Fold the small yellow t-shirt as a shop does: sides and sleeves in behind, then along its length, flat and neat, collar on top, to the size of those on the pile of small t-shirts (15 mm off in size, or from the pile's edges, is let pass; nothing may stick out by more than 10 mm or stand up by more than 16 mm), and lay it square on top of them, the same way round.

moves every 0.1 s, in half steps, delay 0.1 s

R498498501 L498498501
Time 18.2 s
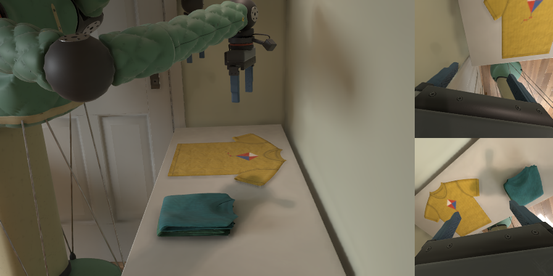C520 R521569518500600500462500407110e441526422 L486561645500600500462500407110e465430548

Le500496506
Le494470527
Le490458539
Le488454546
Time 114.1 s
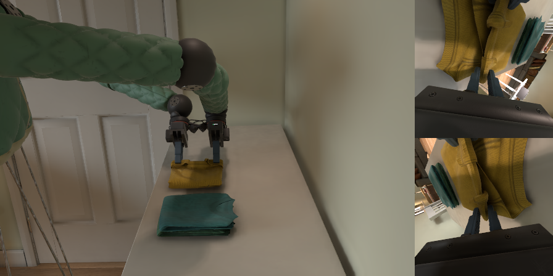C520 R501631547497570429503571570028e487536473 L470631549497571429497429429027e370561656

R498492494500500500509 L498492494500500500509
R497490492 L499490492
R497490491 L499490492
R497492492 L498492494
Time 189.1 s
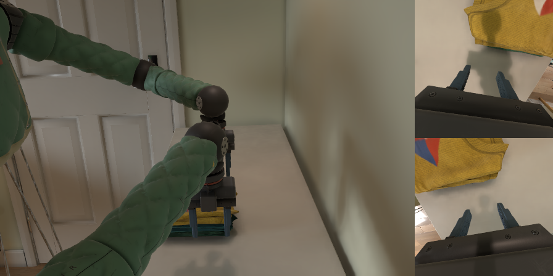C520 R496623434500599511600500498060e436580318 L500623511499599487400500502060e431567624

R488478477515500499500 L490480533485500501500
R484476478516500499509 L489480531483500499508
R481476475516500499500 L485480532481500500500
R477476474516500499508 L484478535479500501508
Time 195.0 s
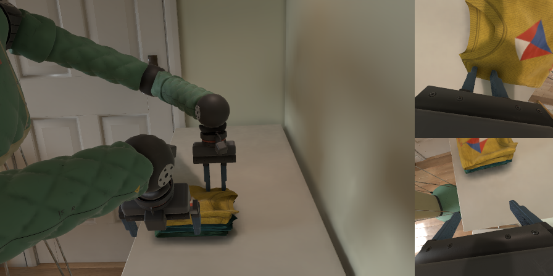C520 R475606413502587550600499498110e403536284 L500626490499600492400500502030e444571608

hold
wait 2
L498490501
L498484501
L499482503
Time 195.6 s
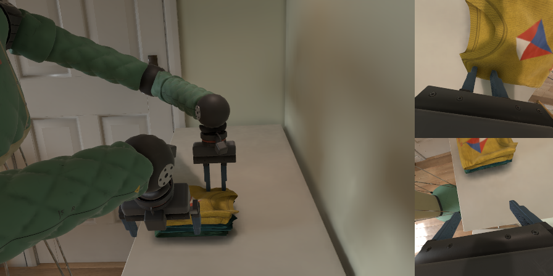C520 R475606413502587550600499498110e403536284 L500625490499600492400500502030e445570608

L499480503
L498480501
L498480501
L498480507497500499500
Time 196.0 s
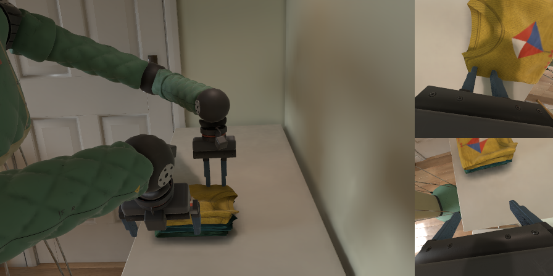C520 R475606413502587550600499498110e403536284 L500621490499600492400500502030e445569608

L498480513494500500500
L497482522492500501500
L495482529489500499500
L493482536489500499500
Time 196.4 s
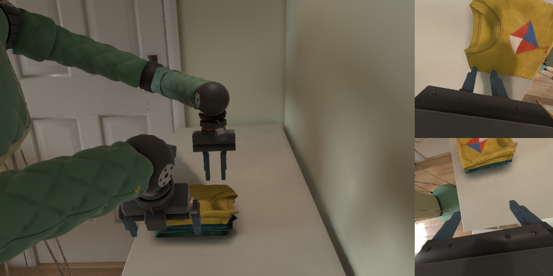C520 R475606413502587550600499498110e403536284 L500617494500599487400500502030e441568614

L493484536492500501500
L495490523
L499494509498500501500
hold
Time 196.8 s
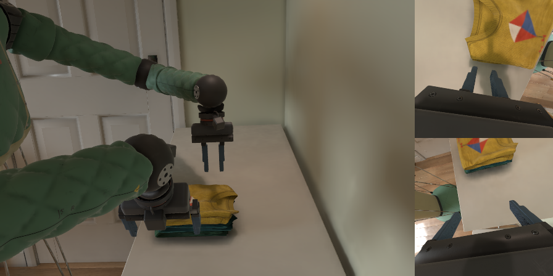C520 R475606413502587550600499498110e403536284 L499615499499598483400500502030e437567618

hold
L503508509494500500496
L509518516489500499492
L511522520487500500500
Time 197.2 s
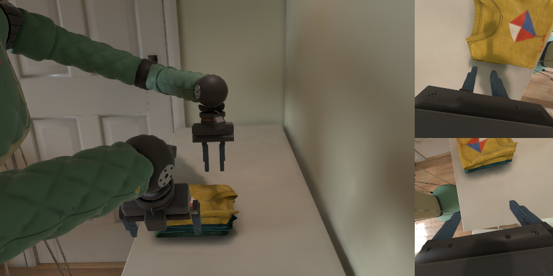C520 R475606413502587550600499498110e403536284 L500617501499598479400500502022e435568620

L511522515487500500496e484510509
L509522510487500500500
L508520506489500499500
L505522503489500499500
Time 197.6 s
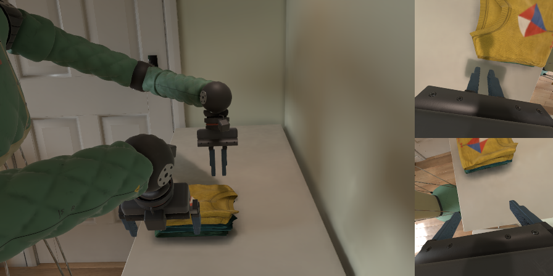C520 R475606413502587550600499498110e403536284 L503622503499596471400499502018e431571623

L502522499492500501497
L501524497494500500500
L503522497494500500500
L501518496494500500500
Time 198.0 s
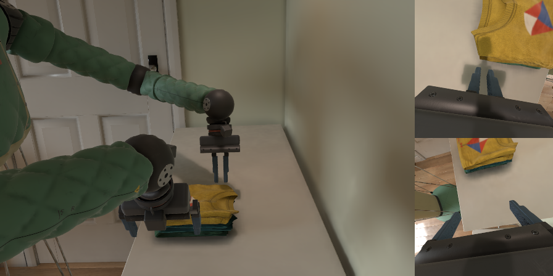C520 R475606413502587550600499498110e403536284 L504628502498594465400499502015e428574622

L500510494496500499500
L499504492496500499500
L497500492
L497498491
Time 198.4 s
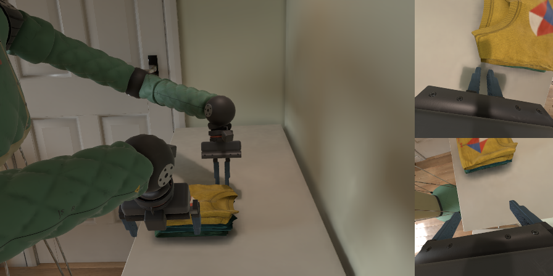C520 R475606413502587550600499498110e403536284 L504630501498593462400499503015e428576621

L496498489
L498498488
L498498488
L498496488
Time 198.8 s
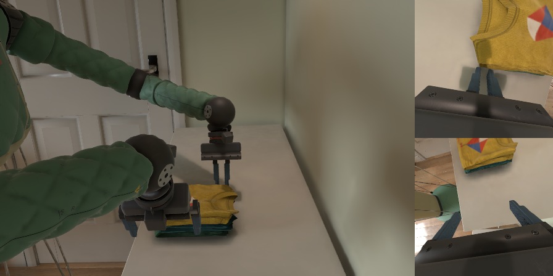C520 R475606413502587550600499498110e403536284 L504630498498592462400499503015e429577619

L497494491500500500497
L497494491
L497494491
L497494492
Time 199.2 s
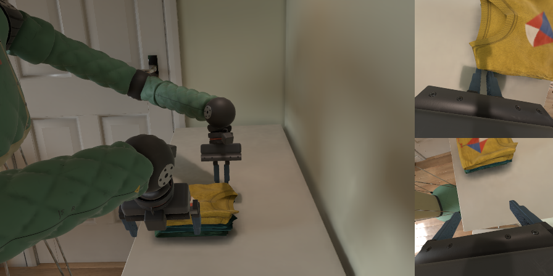C520 R475606413502587550600499498110e403536284 L504630495498593462400499503012e430577618

L498494494
hold
hold
hold
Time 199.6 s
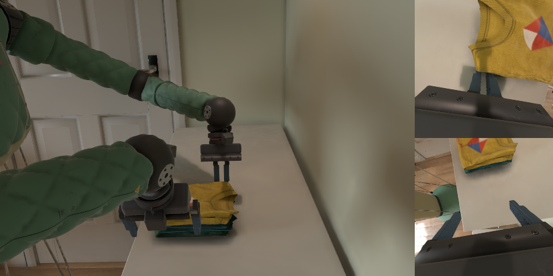C520 R475606413502587550600499498110e403536284 L504629494498593462400499503012e431577618

L498498507
L498498513
L499496517
L499496517500500500508
L497494518
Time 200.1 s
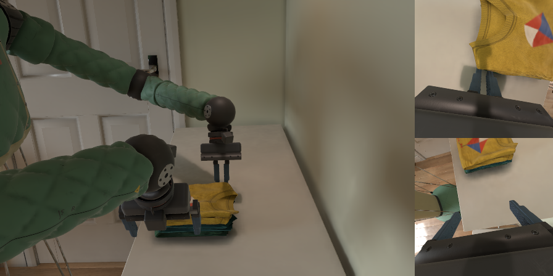C520 R475606413502587550600499498110e403536284 L504629497498593462400499503012e430576619

L496494520497500499515
L495490523
L494486525498500501506
L494482525498500501500
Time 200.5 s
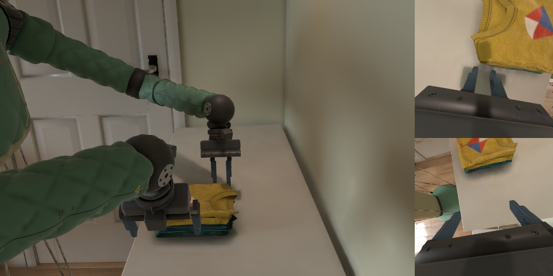C520 R475606413502587550600499498110e403536284 L504628501498592461400499503033e427575623

L492480528497500499507
L490478528497500499500
L490478527498500501500
L494486519
